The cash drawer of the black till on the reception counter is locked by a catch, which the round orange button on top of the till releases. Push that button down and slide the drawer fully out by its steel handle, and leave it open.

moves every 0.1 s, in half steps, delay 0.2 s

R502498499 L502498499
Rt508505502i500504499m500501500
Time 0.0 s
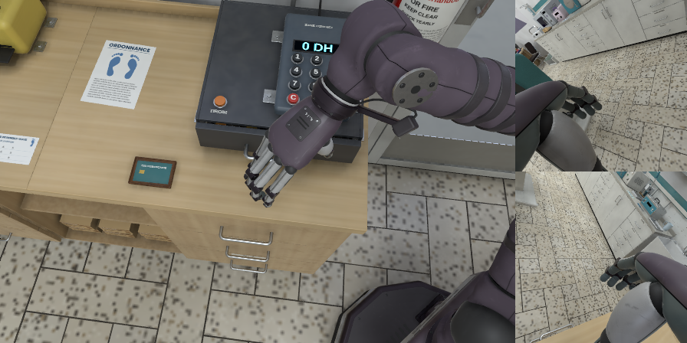C566 R517644310500600500421500439115t515476637i521609641m504609641r487610636l472611618e619621309 L522658146500600500579500561114t515524637i521391641m504391641r487390636l472389618e625614203

Rt538528503i502518494m500509500r500505499l500501500
Rt565565490i503529487m500533495r498518496l497506496
Rt560596465i505539476m500541490r497533489l494513491
Rt516606447i503525483m500545478r496537483l489521483
Rt482577457i502513490m500526483r497526484l490521481
Ri501508492m500511491r498513489l494510491
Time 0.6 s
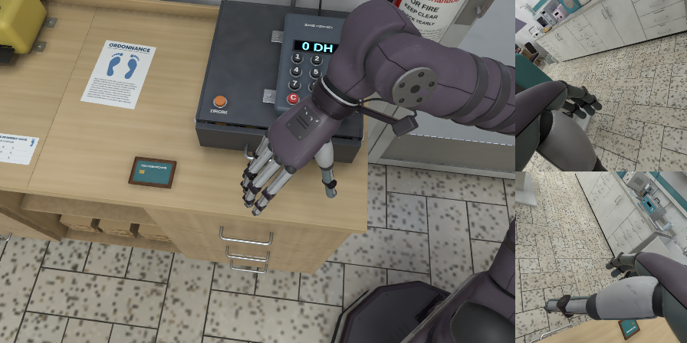C566 R517644310500600500421500439088t584539627i524641626m504642636r486630631l469615616e619621309 L522658146500600500579500561114t515524637i521391641m504391641r487390636l472389618e625614203

Rt485511496i501503496m500498501r499507493l498504496
Rt493498506i502494505m500468520r500489509l499498501
Rt490488515i503480517m501399516r504427526l503466519
Rt482480518i503472521m502372464r508377491l512415508
Rt474479514i501471518m501409429r508395436l517404464
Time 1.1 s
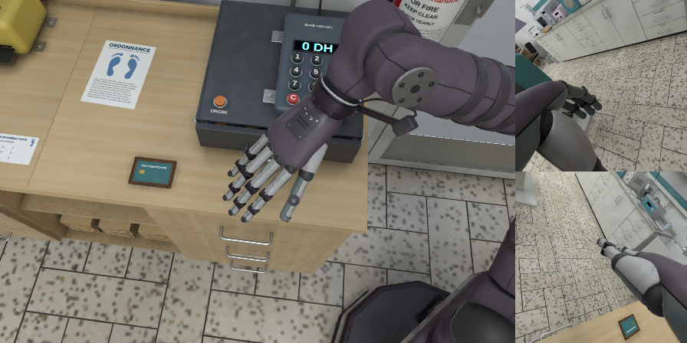C566 R517644310500600500421500439027t564615586i527655615m504657628r482656616l460632602e619621309 L522658146500600500579500561114t515524637i521391641m504391640r487390636l472389618e625614203

Rt481487505i500481510r505452424l514440440
Rt489493501i500490505
Rt498497500m500500492r500502489l502501484
Rt500498501m500502494l501501493
R499500509502502499500m500500497r500500499l500502495
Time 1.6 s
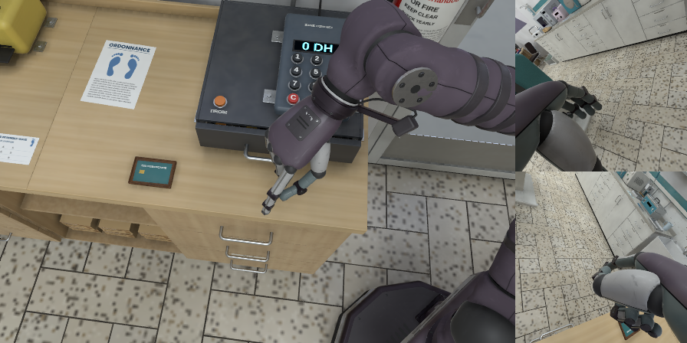C566 R517644310500600500421501439000t535591605i530619639m505530573r492529563l478528564e619621309 L522658146500600500579500561114t515524637i521391641m504391641r487390636l472389618e625614203

R495504524504504500500t500499500m500501498
R486510549506506499500t499499500
R480516574509508501500
R473522594513512499500
R469524609515514500500
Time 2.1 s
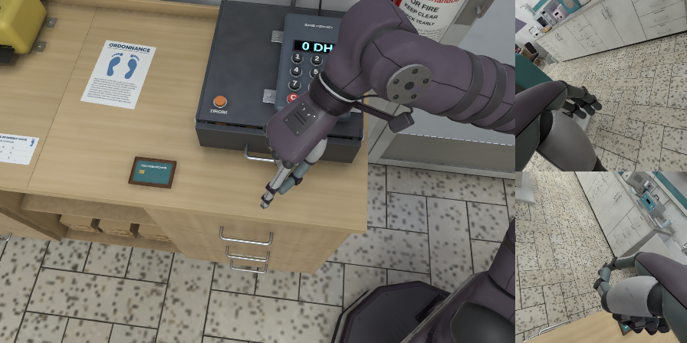C566 R516645314501600502420502440000t535589605i530618640m505531567r492529561l478531556e617621309 L522658146500600500579500561114t515524637i521391641m504391640r487390636l472389618e625614203

R467526615515514500500
R467526616516516502500
R467526616518516501500
R466526617518516501500
R466526617515514500500
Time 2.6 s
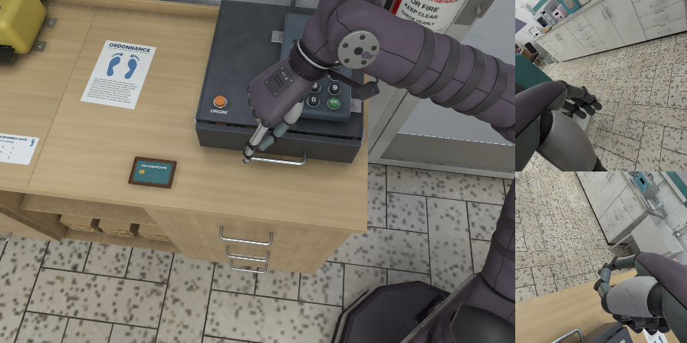C566 R509650337502599511415507448000t534588606i530618640m505531567r492529561l478531556e608621310 L522658146500600500579500561114t515524637i521391641m504391641r487390636l472389618e625614203

R466530617515512500500
R467536616513510501500
R467542615512508502500
R469546609509506501500
R472548601506504499500
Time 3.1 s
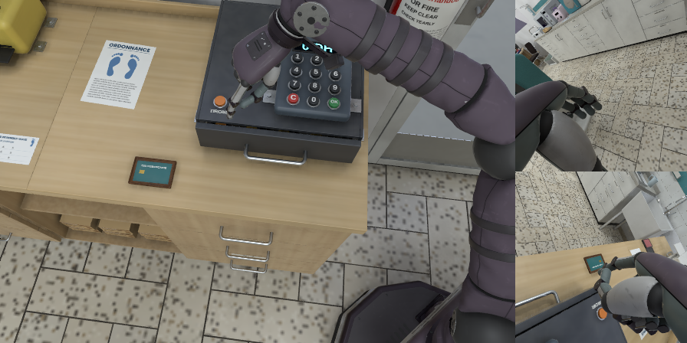C566 R502656362504598520410512458000t534588606i530618640m505531567r492529561l478531556e593626314 L522658146500600500579500561114t515524637i521391641m504391640r487390636l472389618e625614203

R477544582504504500500
R482536560
R489524535
R496512517
hold
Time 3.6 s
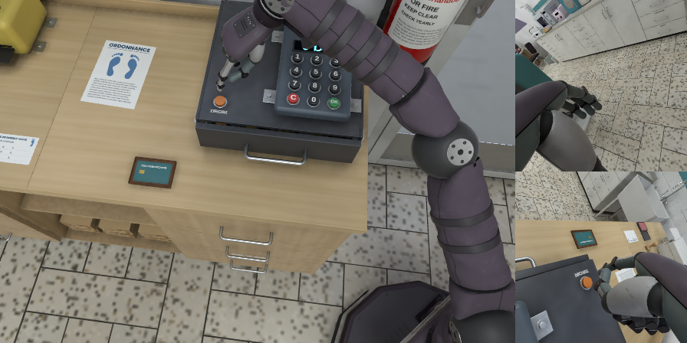C566 R496665382504597524409513461000t534588606i530618640m505531567r492529561l478531556e576639320 L522658146500600500579500561114t515524637i521391641m504391641r487390636l472389618e625614203

hold
hold
L502500499
hold
hold
R506496498
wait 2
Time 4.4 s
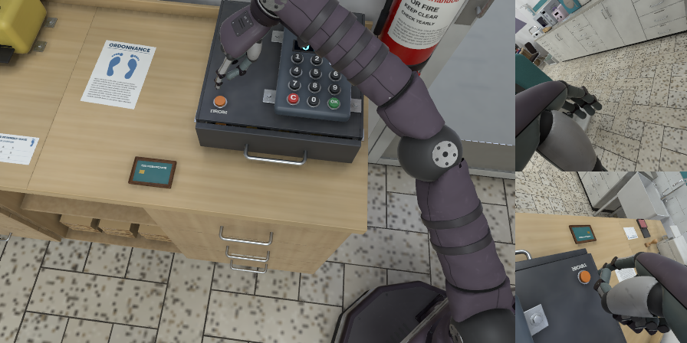C566 R495667385504597524409514462000t534588606i530618640m505531567r492529561l478531556e573642320 L522658146500600500579500561114t515524637i521391641m504391641r487390636l472389618e625614202

R503498497
hold
hold
R503500497
R503512497
R502528495
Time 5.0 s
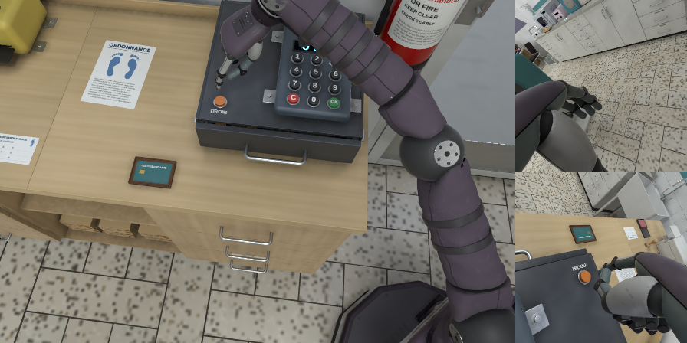C566 R496667384504597524409514462000t534588606i530618640m505531567r492529561l478531556e573641320 L522658146500600500579500561114t515524637i521391641m504391641r487390636l472389618e625614203

R505538496
R505540496
R505532496
R503524497
R503518497
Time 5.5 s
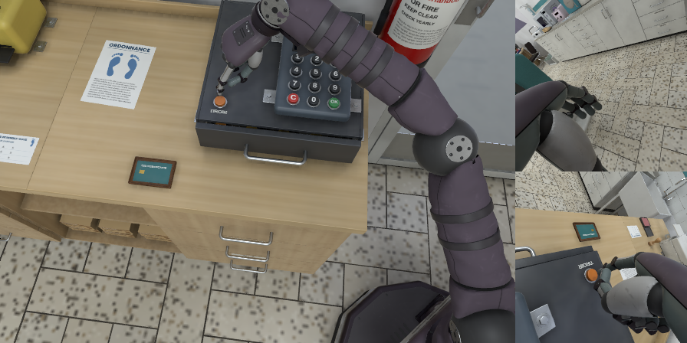C566 R496673384504597524409514462000t534588606i530618640m505531567r492529561l478531556e579641322 L522658146500600500579500561114t515524637i521391641m504391641r487390636l472389618e625614202

R503516497
hold
R502504499
R502500499
hold
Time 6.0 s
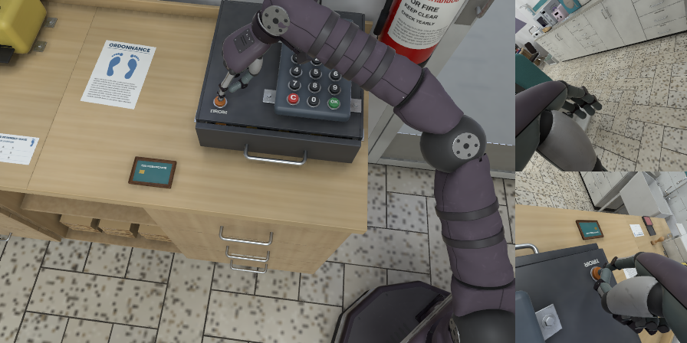C566 R496677384504597524409514462000t534588606i530618640m505531567r492529561l478531556e583641324 L522658146500600500579500561114t515524637i521391641m504391641r487390636l472389618e625614202

hold
hold
R502500499
R502502499
hold
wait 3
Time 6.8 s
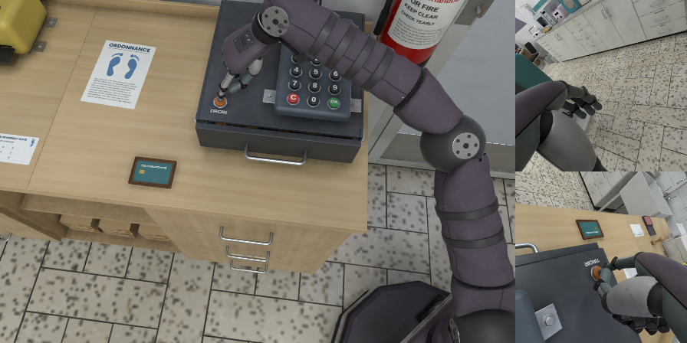C566 R496678384504597524409513462000t534588606i530618640m505531567r492529561l478531556e583642324 L522658146500600500579500561114t515524637i521391641m504391641r487390636l472389618e625614202

R504500498
R504502498i499500500
R504500498
R502484499
R503466497
R505444482i500499500
R510428467
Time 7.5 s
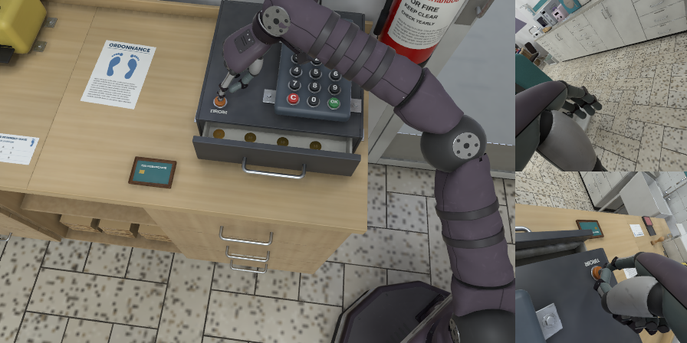C566 R496677384504597524409513462000t534588606i529618640m505531567r492529561l478531556e583642324 L522658146500600500579500561114t515524637i521391641m504391641r487390636l472389618e625614203

R514426452
R518438446
R514460457
hold
R504492489
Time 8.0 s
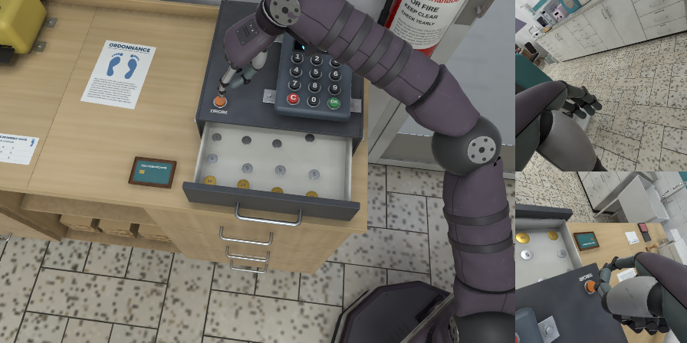C566 R498664377504597525409514462000t534588606i529617640m505531567r492529561l478531556e584635320 L522658146500600500579500561114t515524637i521391641m504391641r487390636l472389618e625614202

hold
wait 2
Rt500498503m500500501
Rt499481518i498498500m500498513r500498506l500499501
Rt494449535i495495500m500512546r499500532l500492517
Rt486410531i493494500m499545566r497533566l496505551
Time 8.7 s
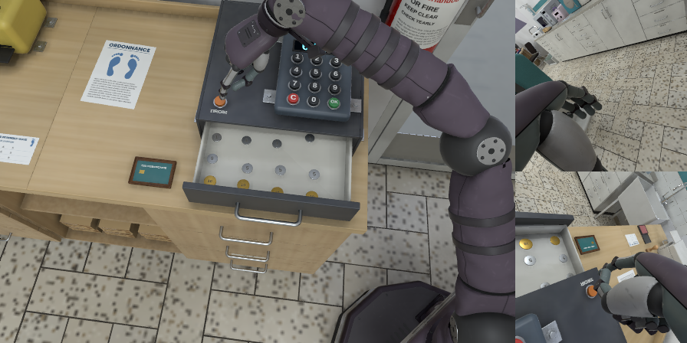C566 R498662375504597524409514462000t534587608i529617640m505531568r492529561l478531556e586633319 L522658146500600500579500561114t515524637i521391641m504391641r487390636l472389618e625614203

Rt485416514i494495500m500570554r496568565l492548565
Rt487442497r497577537l491584541
Rt493473493i499499500m499528504l496564511
Rt497488496m499516499r500521499l501535492
Rl503512495
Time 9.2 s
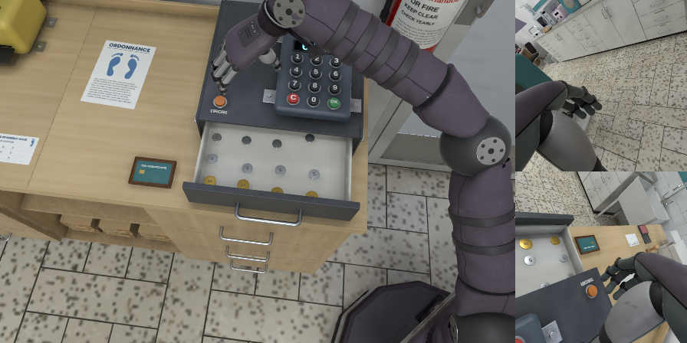C566 R498662375504597524409514462105t517483640i521610640m505597641r488599637l470591626e586633319 L522658146500600500579500561114t515524637i521391641m504391641r487390636l472389618e625614203

Rm500507500
hold
Rl500501499
R503498492501498497500t500517502i500489500m500489500r500489500l500491502
R505500481505494496500t500518502i500487500m500488500r500488500l500488501
R506502463508488492500t500516501i500488500m500488500r500489499l500488500
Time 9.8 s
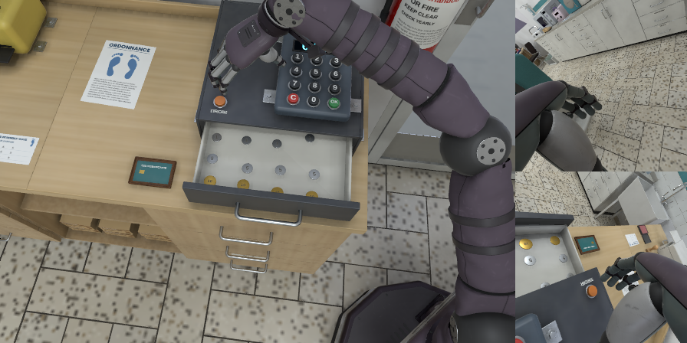C566 R498662375504597524409514462115t515476637i521610640m504609641r488610636l472609619e586633319 L522658146500600500579500561114t515524637i521391641m504391640r487390636l472389618e625614203

R510506441512482486500t500513500i500487500m500488500r500489500l500490499
R511508424516476482500t500513500i500487500m500488500r500488500l500488500
R511508410519472479500t500511500i500488500m500488500r500488500l500488500
R512510406518470477500t500509500i500488500m500488500r500488500l500488500
R513512403518468477500t500507500i500488500m500488500r500488500l500488500
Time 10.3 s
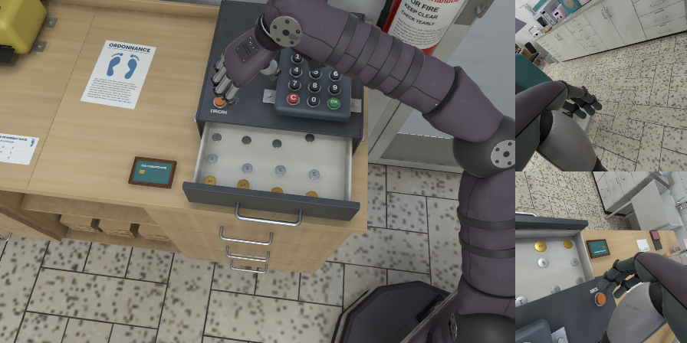C566 R500663367508595531414522454072t515502640i521588640m504589641r488590636l472589621e590628315 L522658146500600500579500561114t515524637i521391641m504391641r487390636l472389618e625614203

R513512403518468477500i500488500m500488500r500488500l500488500
R514512402518470477500t500504500i500488500m500488500r500488500l500490500
R514512402520470476500t500504500i500495500m500493500r500489500l500495500e507472466
R514514402519470474500t500505500i500495500m500495500r500495500l500497500
R514514402519468474500t500506500m500497500r500497500
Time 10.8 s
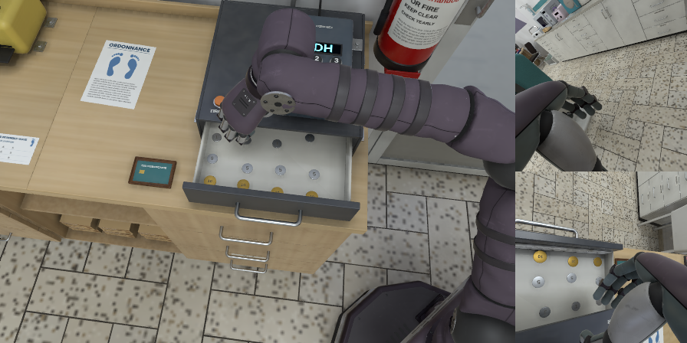C566 R502665348515587547431543442042t515513640i521568641m504570641r488571636l472570621e594619306 L522658146500600500579500561114t515524637i521391641m504391641r487390636l472389618e625614203

R515512404518470477500t500501500i500496500m500497500
R515512404518470477500t501513497i500491497m500494498
R515512404518470477500t500505499i500498499m500498499
R515512404520468476500t499500501i500503501m500501501
R517512403520468476500m500503501
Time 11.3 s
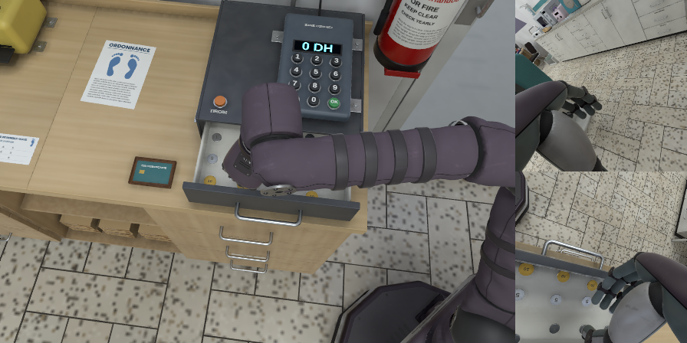C566 R505668329517576563454562436027t516520639i521561640m504562640r488564636l472567621e596614300 L522658146500600500579500561114t515524637i521391641m504391641r487390636l472389618e624614203

R517516403520470476500
R517524403518470477500e477488477
R514540411517474479500e474490474
R512562427513480484500
R508580449509486490500
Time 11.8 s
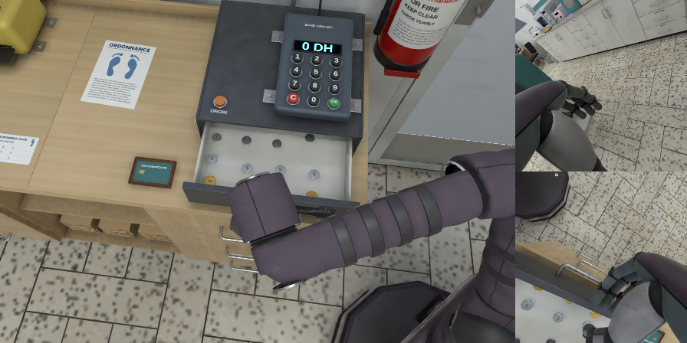C566 R507671309513563576481577439029t515520640i521563641m504564640r488564636l472567621e593612295 L522658146500600500579500561114t515524637i521391641m504391641r487390636l472389618e625614203

R506592469504492494500
R504594485
R505588502
R507576517
R507560532
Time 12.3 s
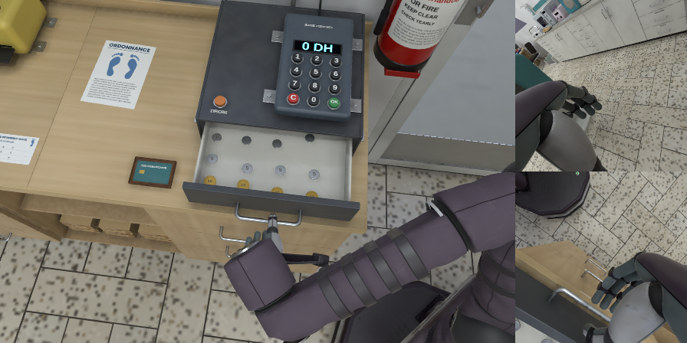C566 R508687299510557582493582444029t515520640i521563641m504564640r488564636l472567621e588609289 L522659146500600500579500561114t515524637i521391641m504391641r487390636l472389618e625614203

R508544540
R508530538
R508522534t500507500i500495500m500495500r500495500l500495500
R506518530
R505512522t500507500i500494500m500495500r500495500l500495500
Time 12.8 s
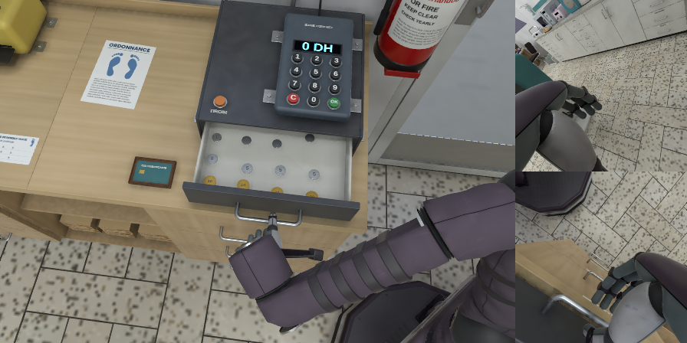C566 R509700305510557581493582443029t515520640i521563641m504564640r488564636l472567621e585608286 L522659146500600500579500561114t515524637i521391641m504391641r487390636l472389618e625614203

R504506514t500505500i500494500m500495500r500495500l500495500
Rt500505500i500494500m500495500r500495500l500495500
Rt500505500i500494500m500495500r500495500l500495500
Rt500506500i500494500m500495500r500495500l500495500
Rt500505500i500494500m500495500r500495500l500495500
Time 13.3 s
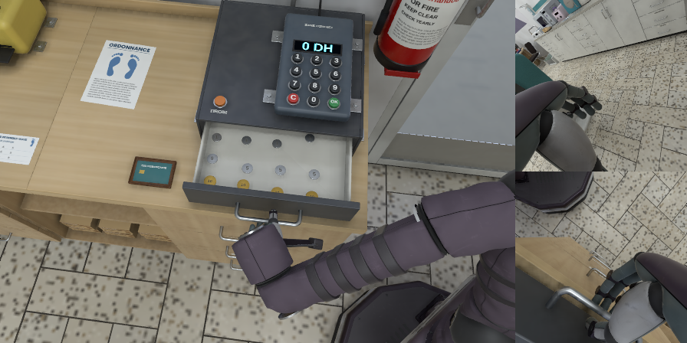C566 R510703309510557581493582443010t515530640i521554641m504555641r488556636l472558621e585608285 L522659146500600500579500561114t515524637i521391641m504391641r487390636l472389618e624614203

R503498497t500505500i500495500m500495500r500495500l500495500
R500498480t500501499i500499499m500498500r500495500l500495500
R499498461t501511496i499494497m500498499r500498499
R495498439t503527489i498486493m500494496r501495497l500494500
R492496421t505540480i497479489m500490494r501493496l500496499
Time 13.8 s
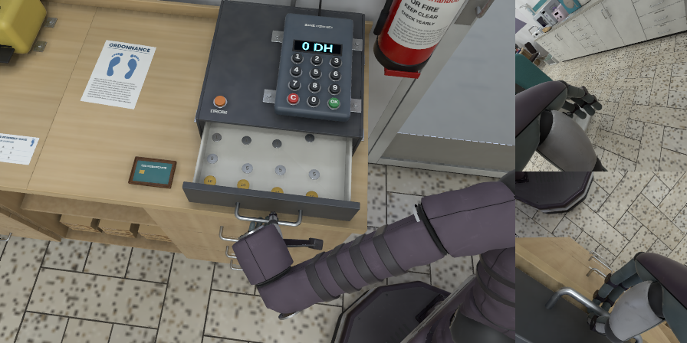C566 R510703308510557581493582443000t515535640i521547641m504548641r487549637l472550621e585608285 L522659146500600500579500561114t515524637i521391641m504391641r487390636l472389618e624614203

R491496414t506541478i497478488
R491496414m501493496l501494498
R493496429l501495498
R495498443m501493496
R497498458m501492496l501494498
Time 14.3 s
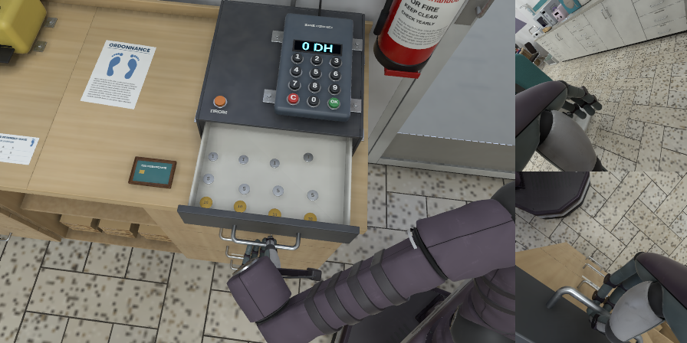C566 R508703294509557581494582443000t514539639i522544640m504544638r487548636l472549621e582607280 L522659146500600500579500561114t515524637i521391641m504391641r487390636l472389618e625614203

R498498466l501495498
R500498476
hold
Rt506540479
Rr501495498
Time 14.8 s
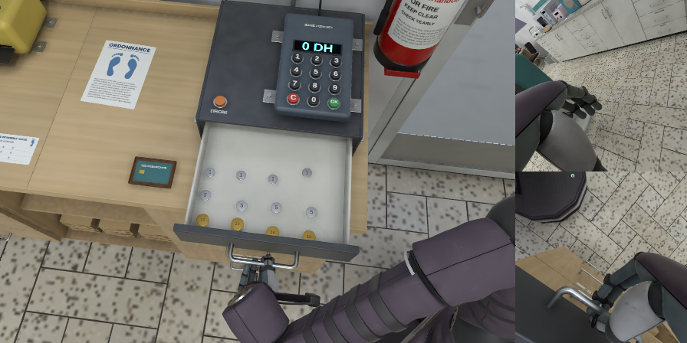C566 R507703286509557582494582443000t514539639i522544640m505544638r487547636l472549621e579606275 L522659146500600500579500561114t515524637i521391641m504391641r487390636l472389618e624614203

R502496490i496479488
hold
Rt503524490i498488494m500496498r501497499l501497499
Rt500502499i500499499m500500499r500500499l500499500
Rt500498500i500502500m500502500r500502500l500502500
Rt500497500i500504500m500504500r500504499l500503500
R501496493t500493500i501510500m500510501r499509500l500512501
Rt501487499i501516499m500517500r500509499l501508499
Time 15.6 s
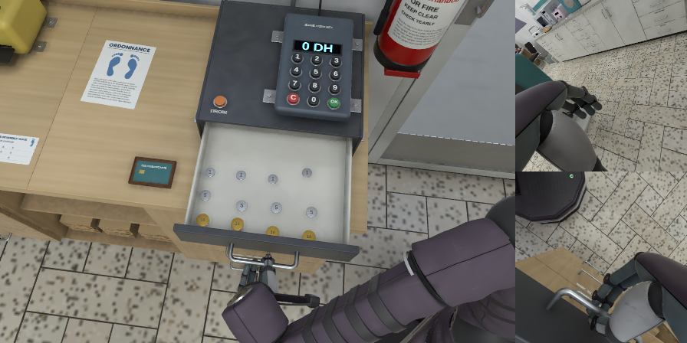C566 R507703285510557581494582443000t514535640i522545640m505545639r487549637l472549621e579606275 L522659146500600500579500561114t515524637i521391641m504391641r487390636l472389618e625614202

Rt501488499i499512500m499514501r501509500l501507499 L503498501
Rt501494500i498505501m499505501r501505500l500506499
Rt501500500l500505500
R503498501t500502500
R501492493t500490500i500511500m500511500r500512500l500511500
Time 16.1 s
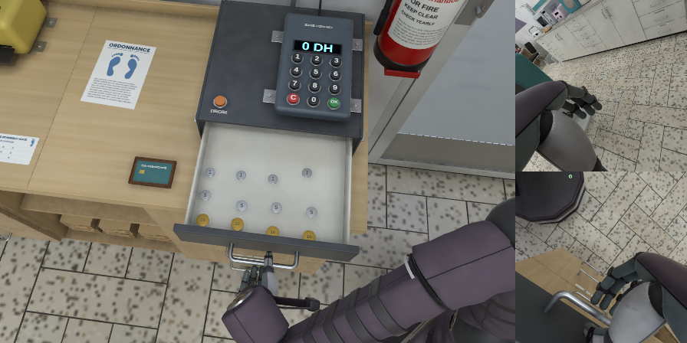C566 R507703284509557581493582443026t515521639i521561640m505562640r488561636l473561620e579606275 L522659146500600500579500561114t515524637i521391641m504391641r487390636l472389618e625614203

R499482478t500487500i500514500m500514500l500512501
R498462460t500489500r500511500l500511500
R496436441
R496414434
R495400439
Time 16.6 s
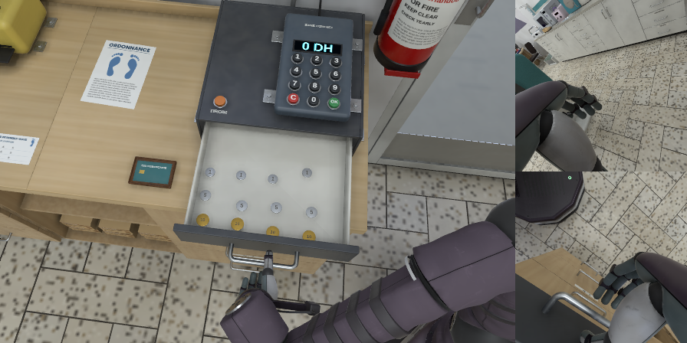C566 R506700282509557581493582443048t515511639i521573641m504574640r487573636l473576621e579606275 L522658146500600500579500561114t515524637i521391641m504391641r487390636l472389618e625614203

R496402451
R499420463
R501446478
R502470488
hold
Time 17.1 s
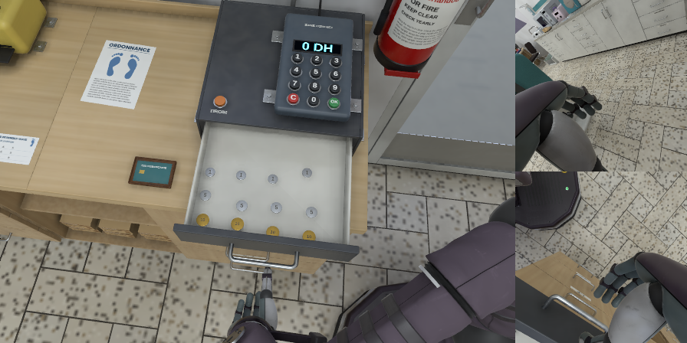C566 R505682270509558581493582443050t515509639i521574641m504575640r487575636l473577621e580606275 L522658146500600500579500561114t515524637i521391641m504391641r487390636l472389618e625614203

hold
hold
hold
hold
hold
